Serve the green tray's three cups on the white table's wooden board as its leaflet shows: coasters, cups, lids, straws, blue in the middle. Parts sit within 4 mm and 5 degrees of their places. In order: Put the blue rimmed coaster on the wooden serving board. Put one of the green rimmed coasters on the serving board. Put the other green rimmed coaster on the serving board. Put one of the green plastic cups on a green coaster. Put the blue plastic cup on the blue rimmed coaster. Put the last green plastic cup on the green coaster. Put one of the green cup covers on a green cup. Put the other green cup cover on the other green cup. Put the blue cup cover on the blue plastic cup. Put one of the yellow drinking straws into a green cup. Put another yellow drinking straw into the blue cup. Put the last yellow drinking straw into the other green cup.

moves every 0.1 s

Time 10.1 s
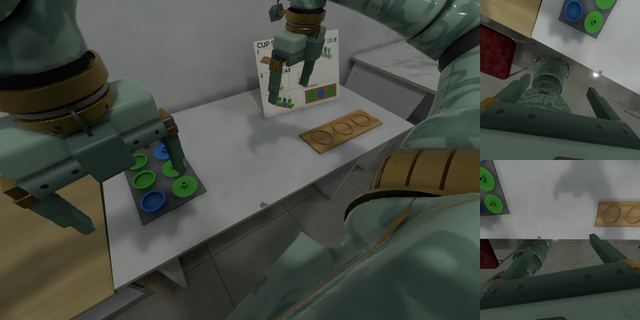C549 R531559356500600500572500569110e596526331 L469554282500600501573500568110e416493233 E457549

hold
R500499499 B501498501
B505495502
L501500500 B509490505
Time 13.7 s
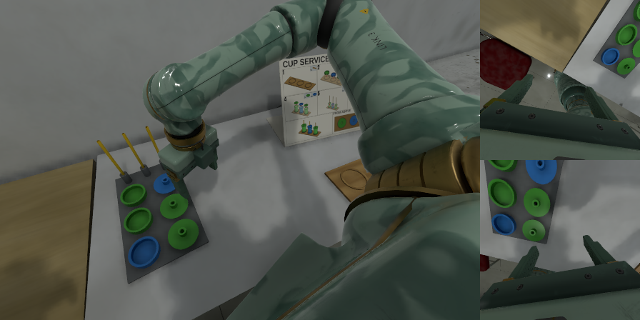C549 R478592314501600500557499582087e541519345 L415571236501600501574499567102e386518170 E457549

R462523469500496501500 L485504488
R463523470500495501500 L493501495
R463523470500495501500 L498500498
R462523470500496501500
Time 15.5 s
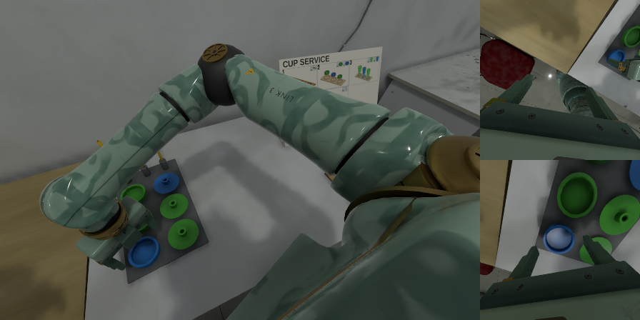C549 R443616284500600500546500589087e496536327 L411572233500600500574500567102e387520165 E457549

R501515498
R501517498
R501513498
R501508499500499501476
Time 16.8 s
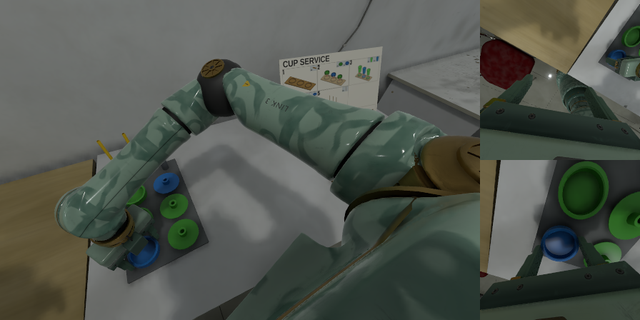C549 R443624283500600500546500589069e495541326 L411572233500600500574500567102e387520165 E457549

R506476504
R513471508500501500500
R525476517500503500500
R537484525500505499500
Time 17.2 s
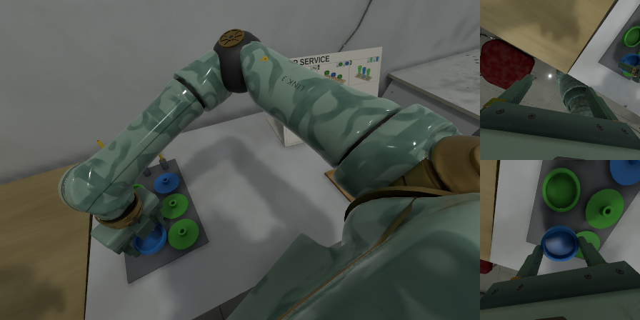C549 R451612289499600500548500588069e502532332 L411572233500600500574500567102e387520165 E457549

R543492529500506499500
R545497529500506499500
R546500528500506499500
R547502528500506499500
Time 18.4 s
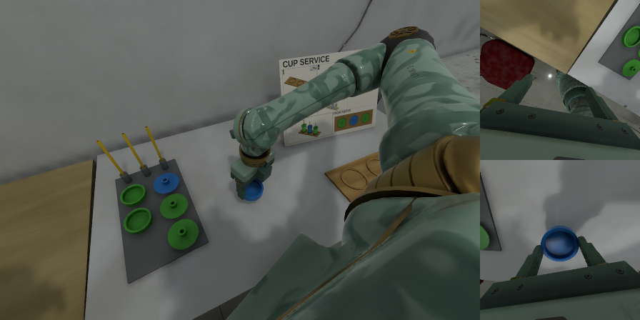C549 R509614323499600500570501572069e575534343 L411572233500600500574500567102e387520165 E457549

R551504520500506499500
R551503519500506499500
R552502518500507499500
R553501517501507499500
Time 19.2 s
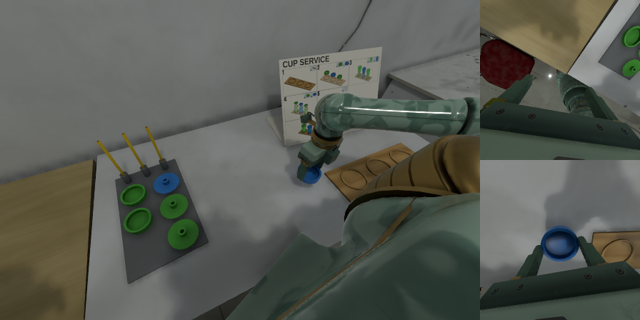C549 R554615339499600500582501557069e618545305 L411572233500600500574500567102e387520165 E457549

R554498511500506499500e517506460 Le500503502
R554498510500507499500e513505462
R554497509500507499500e509504467
R554496509500506499500e506503473
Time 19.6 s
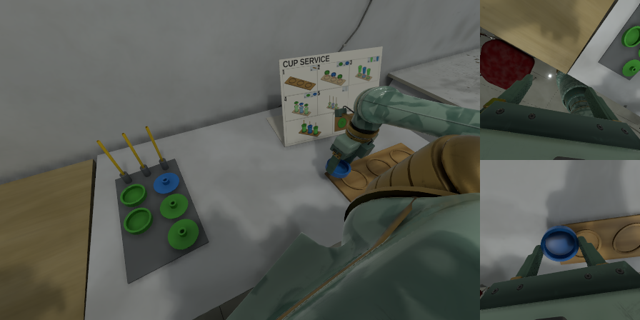C549 R577614344499600500587501549069e624547288 L411572233500600500574500567102e387521165 E457549

R554497509500506499500e505503476
R553497508500506499500e503503481
R554496508500506499500e502503485
R554496507500505499500e501502490
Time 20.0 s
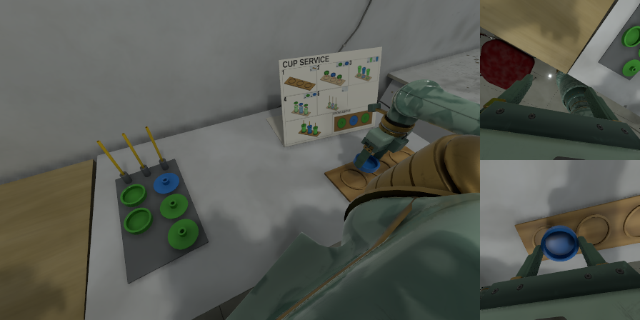C549 R603613349499600500592501540069e625549280 L411572233500600500574500567102e387521165 E457549

R550497506500504499500e500504494
R544498504
R532498503
R520499502
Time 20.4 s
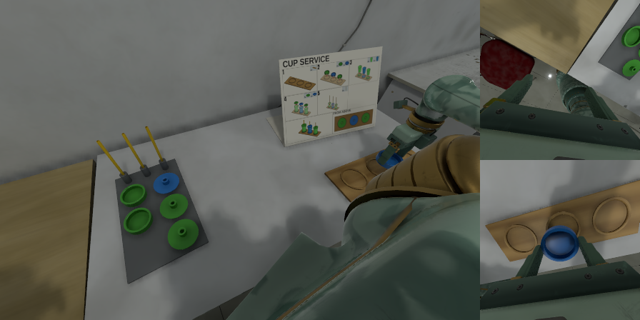C549 R619612350499600500593501538069e625550278 L411572233500600500574500567102e387521165 E457549

R510502501
R503505500
R500505500
hold
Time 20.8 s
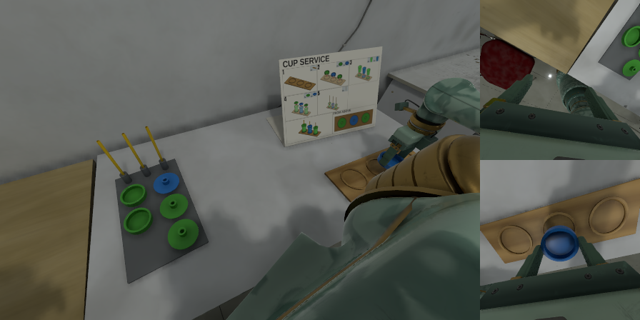C549 R621614351500600500593500538069e625551278 L411572233500600500574500567102e387521165 E457549

hold
hold
R499506503500500500504
R498513505e498508507
R498515506e498509507
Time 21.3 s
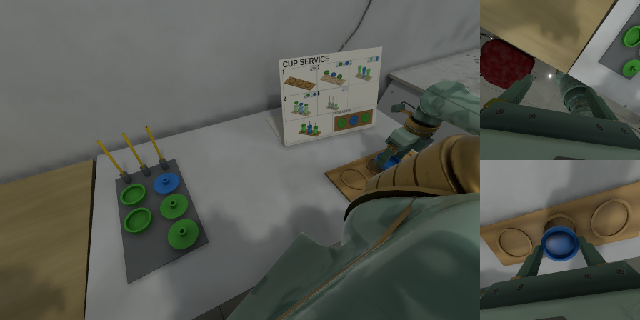C549 R621616352500600500593500538069e625552280 L411572233500600500574500567102e387521165 E457549

R498514505e497508506
R499512503e498506504
R500510501e499504502
R500509500e499505501 Le499502500
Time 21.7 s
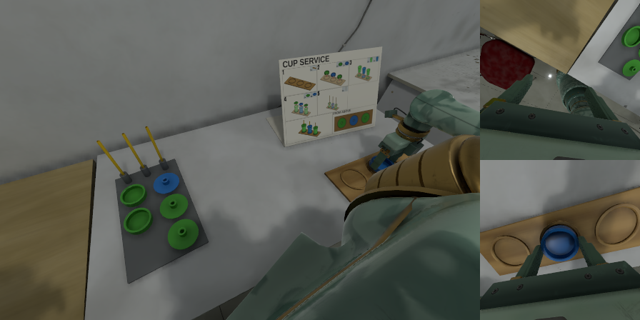C549 R620622354500600500593500538069e624555282 L411572233500600500574500567102e387521165 E457549

R500508499e499504500
R500504499e499503501
hold
hold
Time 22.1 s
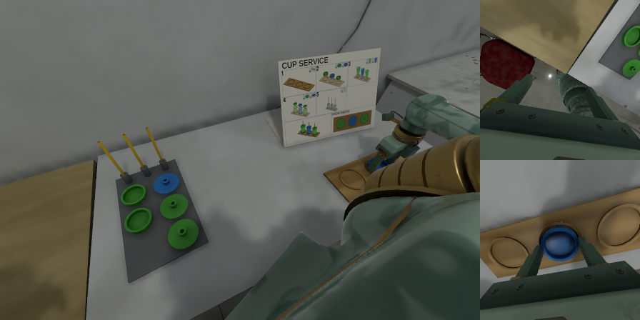C549 R620625354499600501593500538069e623557282 L411573233500600500574500567102e386522166 E457549

hold
R500503499499500499513
hold
hold
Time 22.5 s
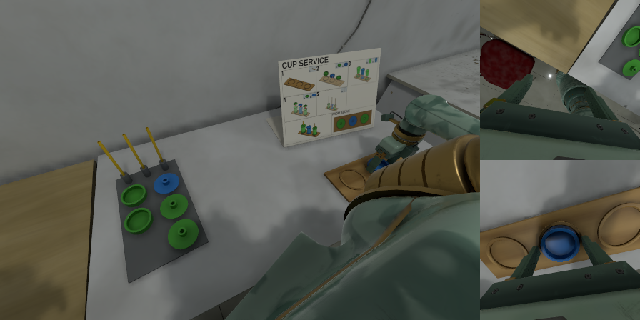C549 R620626354500600500593500538082e623557282 L411573233500600500574500567102e386522165 E457549

hold
R500498500
R501494500
R501489500
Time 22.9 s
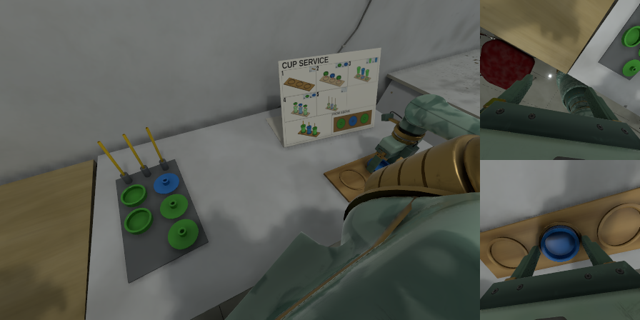C549 R620625354500600500593500538082e623557282 L411573233500600500574500567102e386522165 E457549

R500485500
R498482499
R486484496e502494495 Le500501500
R472489493501499500505e501497495
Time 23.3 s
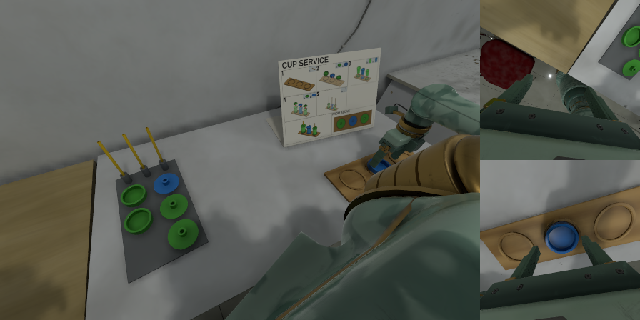C549 R617617353500600500593500538082e624553281 L411573233500600500574500567102e386522165 E457549

R460494491501497500500e501496498
R453499489500495500500e501495500
R450502488500494500500e500495506
R449503488499494501500e499496511
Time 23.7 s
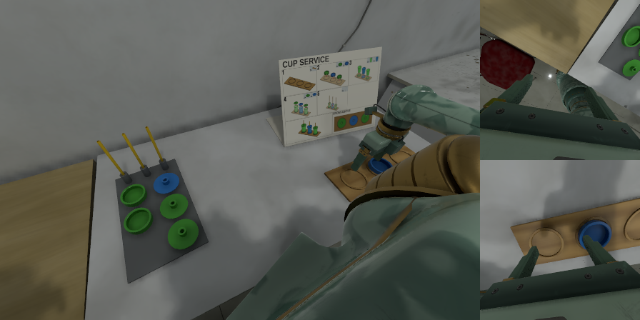C549 R598616348501600501590499544087e625550281 L411572233500600500574500567102e386521165 E457549

R448502488499494501500e498497515
R448502488500493501500e497498518
R449503488500493501500e495496524
R448502488500494501500e493494530
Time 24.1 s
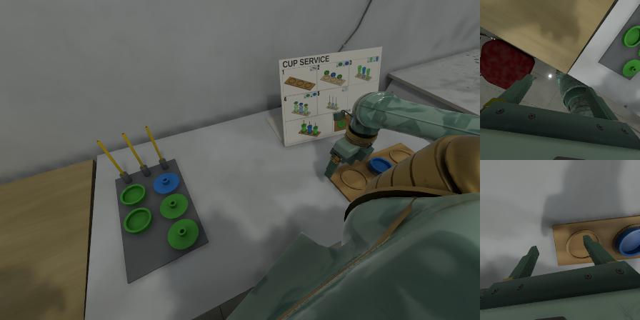C549 R575617342501600501585499553087e623548289 L411572233500600500574500567102e387521165 E457549

R448501488499494501500e490496535
R448501488499493501500e485495539
R448501488500493501500e481493543
R449500488500494501500e474486549
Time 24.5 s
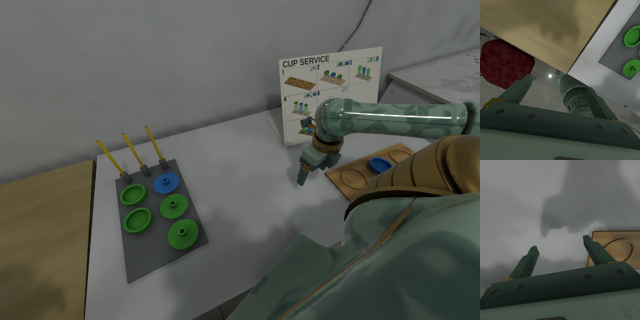C549 R553617337501600500580499560087e617546307 L411572233500600500574500567102e387521165 E457549

R449499488500494501500
R448499486500494501500
R447499487500493501500
R447498487499493501500
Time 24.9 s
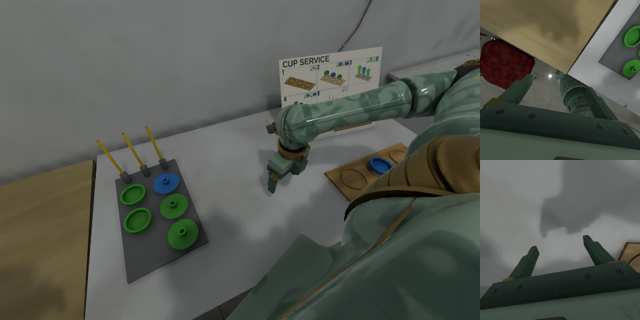C549 R530617331501600501574499568087e599540329 L411572233500600500574500567102e387521165 E457549

R449498487499494501500
R449497487500494501500e441490532
R448497487500494501500e437490526
R448497487500493501500e437493519
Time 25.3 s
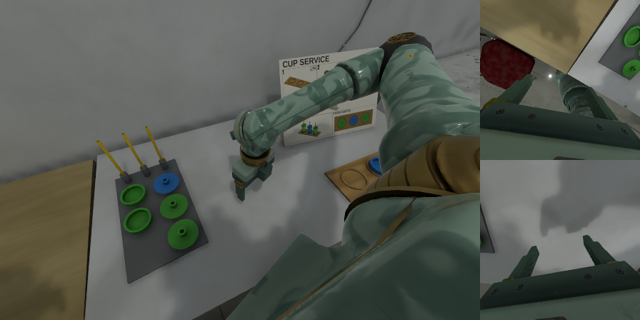C549 R508616325501600500567499574087e572536344 L411572233500600500574500567102e387521165 E457549

R449497487500493501500e439494513
R449497487500494501500
R448497487500494501500
R448498487500493501500
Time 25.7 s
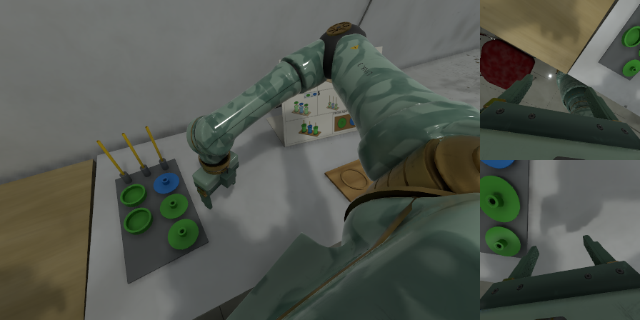C549 R485615318501600500559499580087e546534347 L411572233500600500574500567102e387521165 E457549

R449498487500493501500
R449498486500494500500
R449499486500494500500
R449499487500494501500
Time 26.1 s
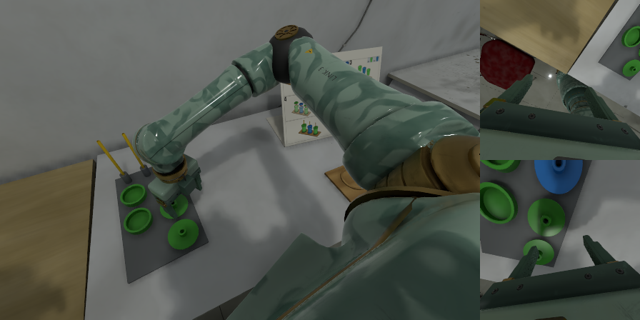C549 R463615312502600500551499586087e522534343 L411572233500600500574500567102e387521165 E457549

R449499487500494501500
R449499487500494501500
R453498487500496501500
R459498489
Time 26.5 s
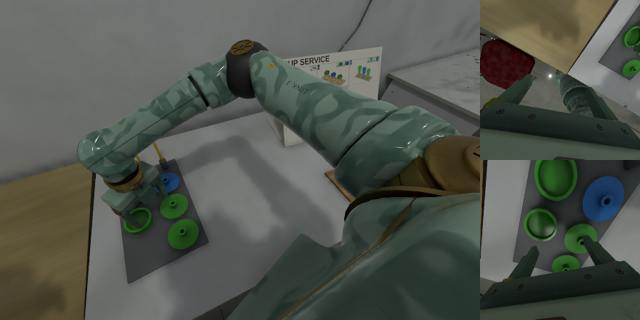C549 R441615306502600500544499590087e504537333 L411572233500600500574500567102e387521165 E457549

R470498493
R482500496
R492503498
R497505500
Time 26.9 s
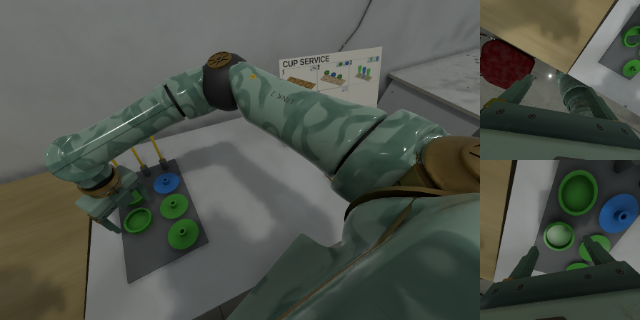C549 R432615303502600500544499590087e497539328 L411572233500600500574500567102e387521165 E457549

R499504500
hold
R501500500
hold
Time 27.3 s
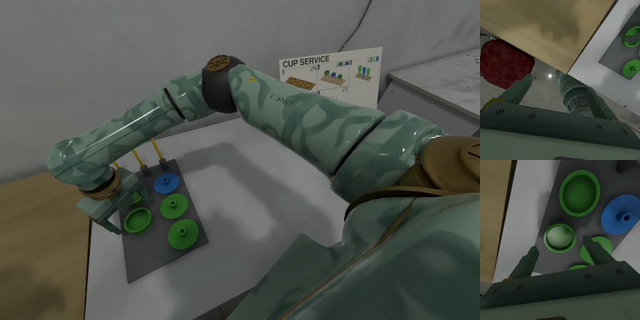C549 R432616303501600500544499590087e497540328 L411572233500600500574500567102e387521165 E457549

hold
hold
R500504500
R500510500
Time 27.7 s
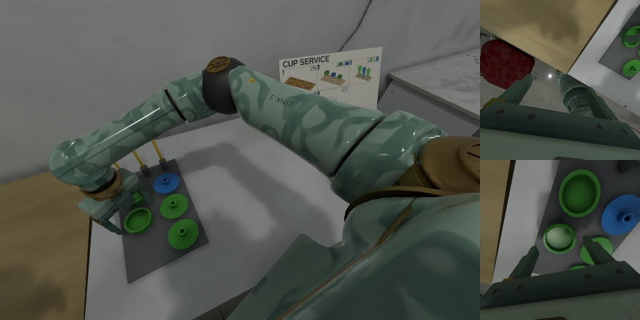C549 R432617303501600500544500590087e497540328 L411572233500600500574500567102e387521165 E457549

R501515500
R501517499
R501513499
R501508500500500500476
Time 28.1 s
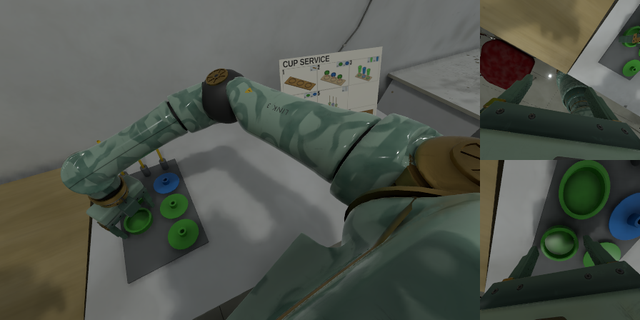C549 R432624303501600500544500590087e496545327 L411572233500600500574500567102e387521165 E457549

R500504500
R500502500
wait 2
R501501500500500500493
R501501500501500500504
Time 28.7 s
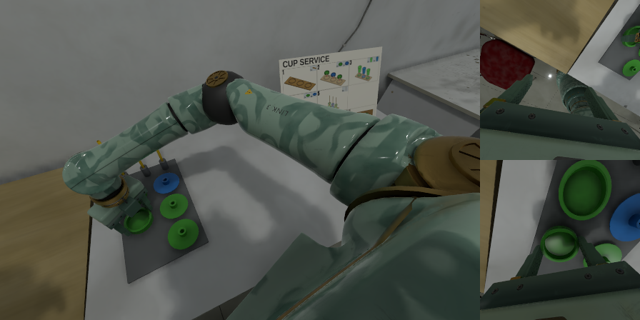C549 R432625303501600500544500590069e496546327 L411572233500600500574500567102e387521165 E457549

hold
R500501500500499500500
hold
hold
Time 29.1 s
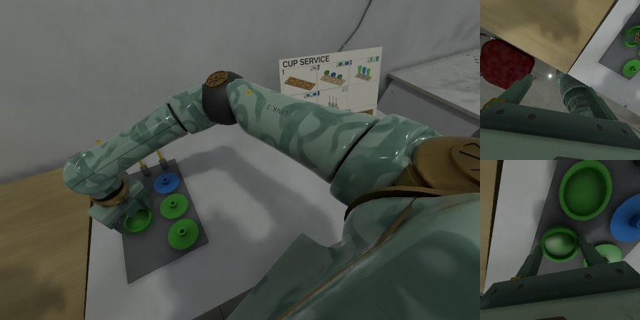C549 R432625303501600499543500590069e496546327 L411572233500600500574500567102e387521165 E457549

R501494500501500500490
R502486500
R508476502
R517471504499501500500
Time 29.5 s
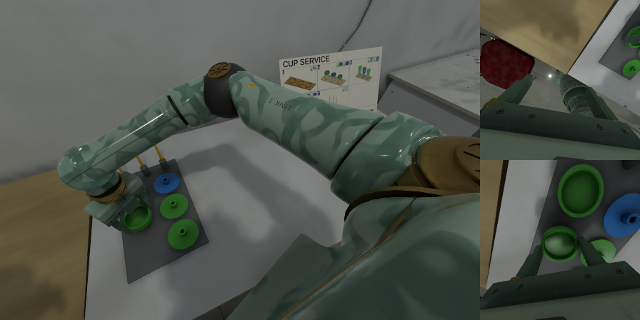C549 R434619304501600501544499590069e498541329 L411572233500600500574500567102e387521165 E457549

R532474509499502500500
R545481513500504500500
R551487514500505500500
R553491514499506499500
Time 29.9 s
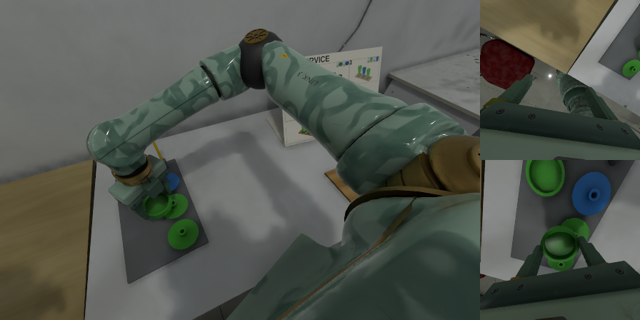C549 R451610309499600500548500588069e514533339 L411572233500600500574500567102e387521165 E457549

R553495514499506498500
R553497515500505499500
R554497516500505499500
R554498515500506499500
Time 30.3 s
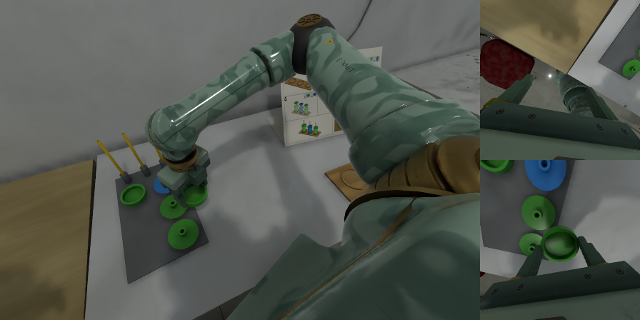C549 R471609315500600500554500584069e537530346 L411572233500600500574500567102e387521165 E457549

R553500515500506499500
R553501515500505499500
R554501515500505499500
R554501516500506499500
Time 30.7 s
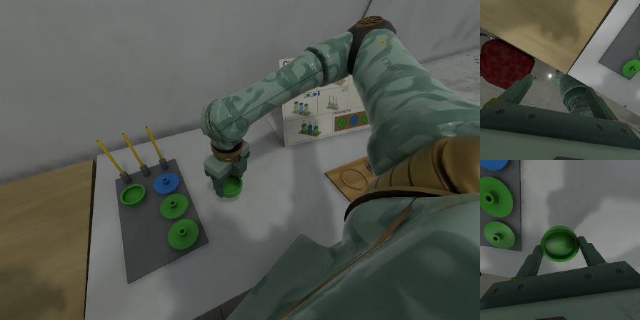C549 R497609323500600500562500578069e563532346 L411572233500600500574500567102e387521165 E457549

R554502515500506499500
R554502515500505499500
R554503515500506499500
R554503515500506498500
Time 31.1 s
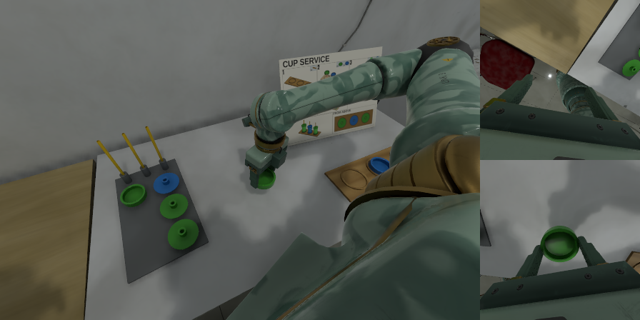C549 R521610330499600499569501573069e592537334 L411572233500600500574500567102e387521165 E457549

R554503515500505498500
R554503515500505499500
R554502514500506499500e539516451
R555502514500506499500e532518451
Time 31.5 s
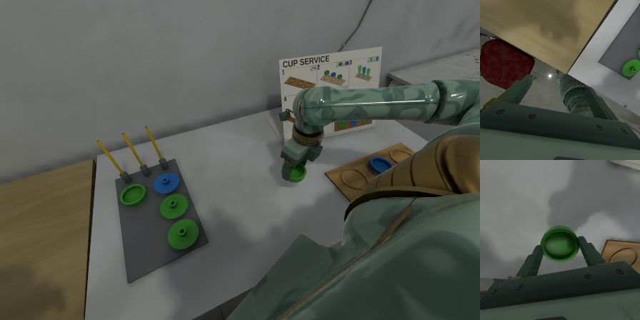C549 R541611336500600499574501568069e612544314 L411572233500600500574500567102e387521165 E457549

R554503514500506499500e525514455
R554502514501506498500e519511459
R555501514500505498500e515509463
R555501514500505499500e511507468
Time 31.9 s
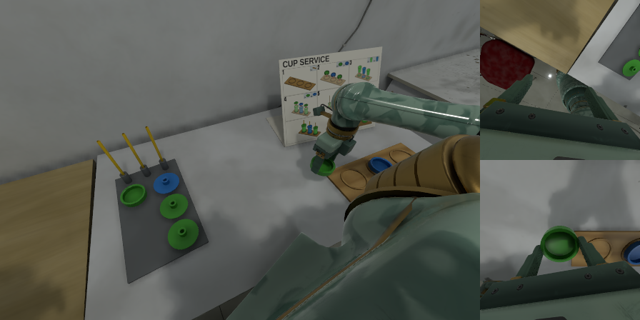C549 R567612344500600499580500560069e621549296 L411572233500600500574500567102e387521165 E457549

R555501514500506499500e507506473
R555501513500506499500e505506478
R554500513500505499500e504505483
R554500513500505499500e502505488
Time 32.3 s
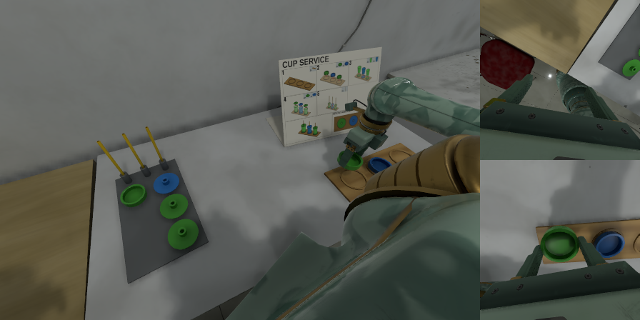C549 R591612350500600499585501553069e623552286 L411572233500600500574500567102e387521165 E457549

R554500513500506499500e500505493
R555500513500506499500e500503497
R555500513501505499500e499503501
R554499513501505499500e498503507
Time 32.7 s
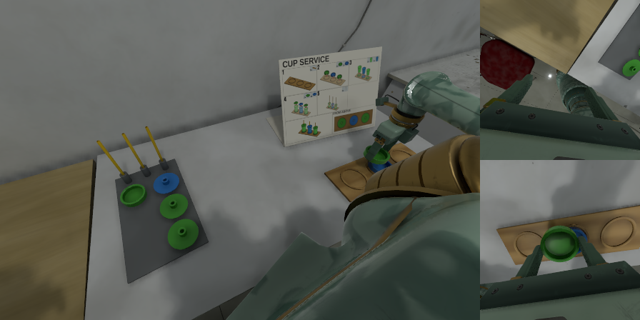C549 R614612357500600499589501546069e623554285 L411572233500600500574500567102e387521165 E457549

R554500513500505499500e496504512
R553500513500505499500e495503518
R550501512e494501520
R544501512e493499523
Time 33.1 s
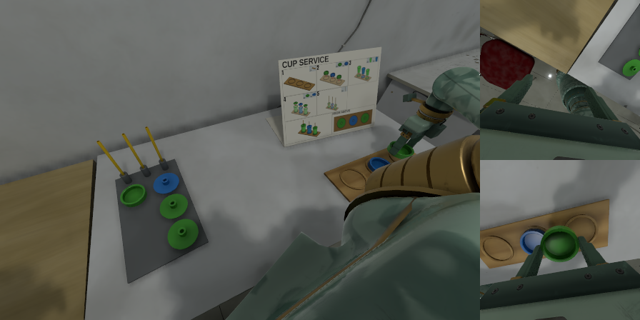C549 R637613363499600499591501541069e621555292 L411572233500600500574500567102e386522165 E457549

R532500509500501499500e493497520
R520500504
R510503502
R503506501
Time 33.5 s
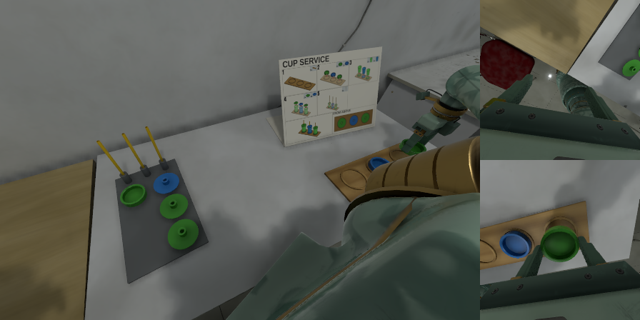C549 R647613366500600499592501540069e619554299 L411572233500600500574500567102e387521165 E457549

R501504500
hold
R500500500
hold
hold
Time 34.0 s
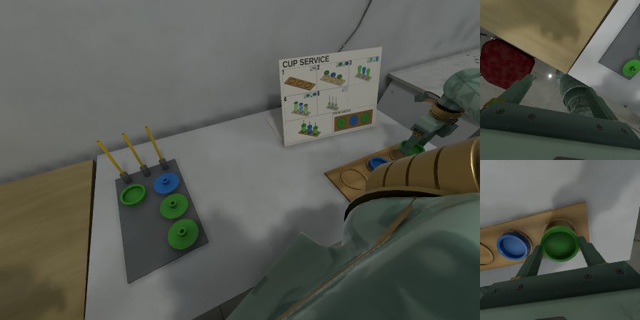C549 R647615366500600499592500540069e619555299 L411572233500600500574500567102e387521165 E457549

hold
R500508499500500500504
R500516499
R500518500
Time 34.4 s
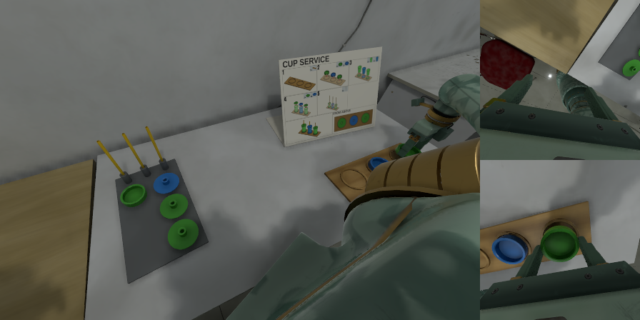C549 R647619366500600499592500540069e618556300 L411572233500600500574500567102e387521165 E457549

R500515500
R500512500
R500509500
R500505499
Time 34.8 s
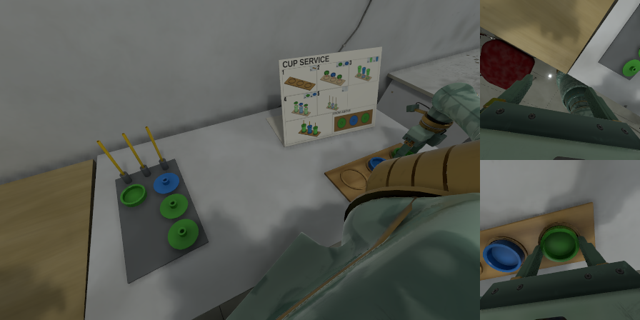C549 R647624366501600499592500540069e617558301 L411572233500600500574500567102e387521165 E457549

R500502499
hold
hold
R500502499500500500513
hold
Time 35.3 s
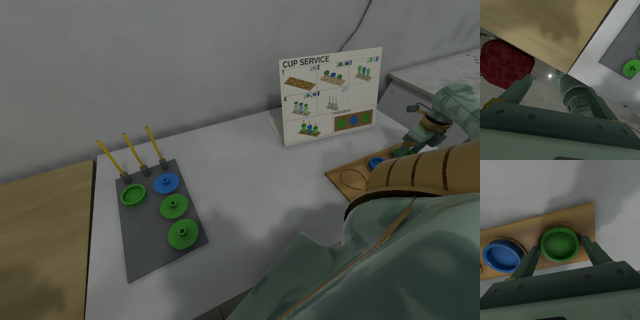C549 R647625366500600500592500540082e617558300 L411572233500600500574500567102e387521165 E457549

hold
hold
R500496500
R500492500
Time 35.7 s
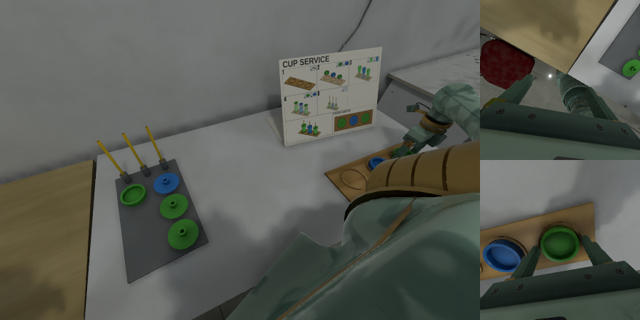C549 R647624366500600499592500540082e617558300 L411572233500600500574500567102e387521165 E457549

R500487500
R500483499
R492482499
R478485496e506500484
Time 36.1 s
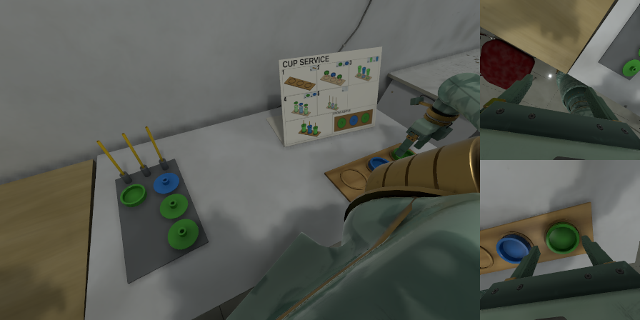C549 R645618366500600499592500540082e619555298 L411572233500600500574500567102e387521165 E457549

R464490493500499500505
R454495492501497501500
R448500491502495501500e505504480
R445501491502495502500e503505484
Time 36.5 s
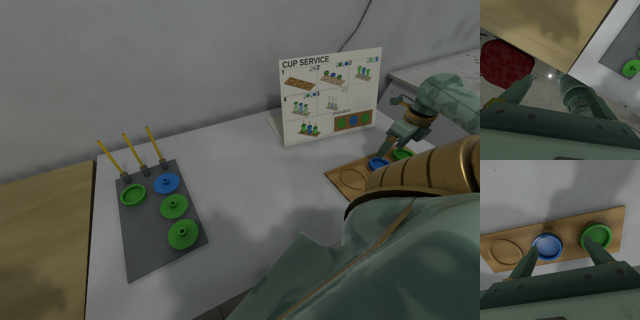C549 R626615362501600501590499544087e622556288 L411572233500600500574500567102e387521165 E457549

R446501491502495502500e502502490
R446501490501494502500e502498494
R445501490501494503500e501498498
R445502491502495503500e500499501
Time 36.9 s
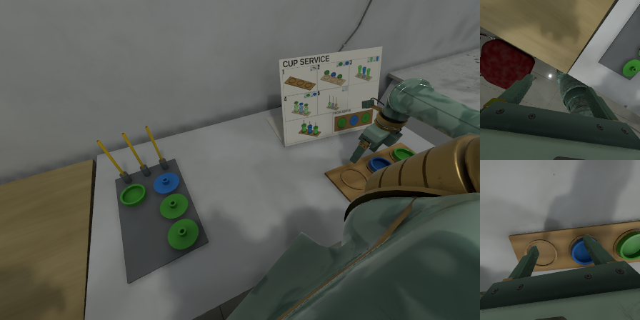C549 R599615357498600504586499552087e623556285 L411572233500600500574500567102e387521165 E457549

R445501491502495502500e499499506
R445500490501495502500e497500512
R445500491501495502500e496498517
R444500491502494503500e495495521
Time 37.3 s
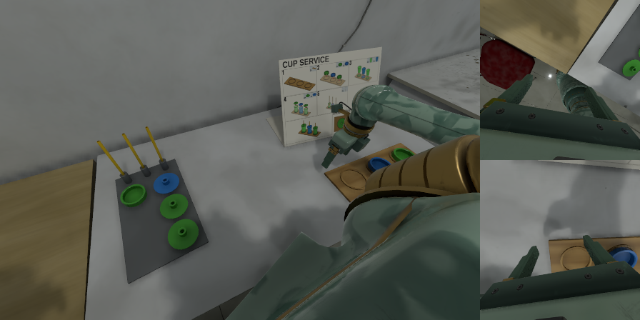C549 R575616353496600507581499558087e622555290 L411572233500600500574500567102e387521165 E457549

R445499491502494503500e493494525
R444498491502495503500e489494531
R445498491502495502500e487486537
R446498491502494502500e482477543
